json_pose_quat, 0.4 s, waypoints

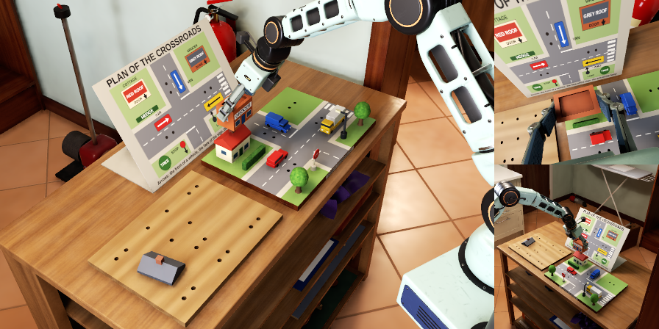R 721 161 175, 45 21 -87, 43 -90 0, 79. Camera -303 675 985, 66 -35 -66, -48 -88 -2
{"arm": {"position": [0.721, 0.161, 0.175], "rotation": [0.056, -0.942, -0.216, -0.250], "gripper": 0.079}}

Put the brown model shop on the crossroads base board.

{"arm": {"position": [0.783, 0.027, 0.168], "rotation": [0.056, -0.942, -0.212, -0.255], "gripper": 0.070}}
